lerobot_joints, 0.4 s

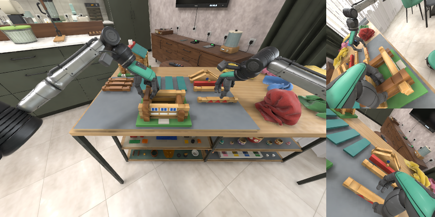R joints 91 58 -69 95 62 -69 37, 642 -281 67, 0 1 -100, 100 -1 0, 31, tips 15 24 124, 24 70 126, 6 70 125, -10 40 66, -21 39 60. L joints 89 30 -56 79 97 -88 -44, 572 66 107, -1 3 -100, 0 100 3, 19, tips 15 -29 124, 23 -63 125, 6 -63 125, -10 -43 56, -22 -42 51. Torso joints 153. Base. Head 0 29. Camera 198 0 377, 73 0 -68, 0 -100 0
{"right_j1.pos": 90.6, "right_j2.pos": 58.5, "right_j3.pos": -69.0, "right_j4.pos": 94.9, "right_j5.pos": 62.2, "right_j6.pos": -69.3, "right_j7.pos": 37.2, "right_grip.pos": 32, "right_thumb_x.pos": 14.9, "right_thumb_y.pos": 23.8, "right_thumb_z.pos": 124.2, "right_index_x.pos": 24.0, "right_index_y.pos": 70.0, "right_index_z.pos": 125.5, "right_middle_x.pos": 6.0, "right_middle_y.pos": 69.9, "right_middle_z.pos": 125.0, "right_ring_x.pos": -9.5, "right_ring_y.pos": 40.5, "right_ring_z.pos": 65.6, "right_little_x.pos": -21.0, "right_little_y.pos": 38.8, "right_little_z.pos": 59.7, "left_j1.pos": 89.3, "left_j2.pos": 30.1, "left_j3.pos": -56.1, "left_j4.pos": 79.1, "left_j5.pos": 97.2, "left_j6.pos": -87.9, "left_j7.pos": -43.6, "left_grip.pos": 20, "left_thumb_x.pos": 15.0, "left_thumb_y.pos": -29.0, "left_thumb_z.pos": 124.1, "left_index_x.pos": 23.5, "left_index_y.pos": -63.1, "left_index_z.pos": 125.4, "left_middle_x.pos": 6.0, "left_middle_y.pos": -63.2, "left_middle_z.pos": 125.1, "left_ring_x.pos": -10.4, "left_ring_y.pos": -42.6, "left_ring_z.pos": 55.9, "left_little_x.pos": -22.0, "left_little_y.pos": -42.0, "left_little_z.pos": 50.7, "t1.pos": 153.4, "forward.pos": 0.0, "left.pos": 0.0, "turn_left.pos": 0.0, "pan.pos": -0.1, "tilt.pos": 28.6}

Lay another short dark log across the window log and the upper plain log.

{"right_j1.pos": 90.6, "right_j2.pos": 58.5, "right_j3.pos": -69.0, "right_j4.pos": 94.8, "right_j5.pos": 62.2, "right_j6.pos": -69.3, "right_j7.pos": 37.2, "right_grip.pos": 33, "right_thumb_x.pos": 15.1, "right_thumb_y.pos": 24.1, "right_thumb_z.pos": 124.2, "right_index_x.pos": 24.0, "right_index_y.pos": 70.1, "right_index_z.pos": 125.5, "right_middle_x.pos": 6.0, "right_middle_y.pos": 70.1, "right_middle_z.pos": 125.0, "right_ring_x.pos": -9.6, "right_ring_y.pos": 40.8, "right_ring_z.pos": 64.9, "right_little_x.pos": -20.7, "right_little_y.pos": 38.8, "right_little_z.pos": 59.8, "left_j1.pos": 89.0, "left_j2.pos": 30.3, "left_j3.pos": -56.1, "left_j4.pos": 79.4, "left_j5.pos": 97.1, "left_j6.pos": -87.7, "left_j7.pos": -43.5, "left_grip.pos": 21, "left_thumb_x.pos": 14.9, "left_thumb_y.pos": -27.6, "left_thumb_z.pos": 124.1, "left_index_x.pos": 23.5, "left_index_y.pos": -64.0, "left_index_z.pos": 125.3, "left_middle_x.pos": 6.0, "left_middle_y.pos": -64.0, "left_middle_z.pos": 125.0, "left_ring_x.pos": -10.1, "left_ring_y.pos": -42.2, "left_ring_z.pos": 56.1, "left_little_x.pos": -21.3, "left_little_y.pos": -41.2, "left_little_z.pos": 51.3, "t1.pos": 153.4, "forward.pos": -0.1, "left.pos": 0.0, "turn_left.pos": 0.0, "pan.pos": -0.2, "tilt.pos": 28.7}
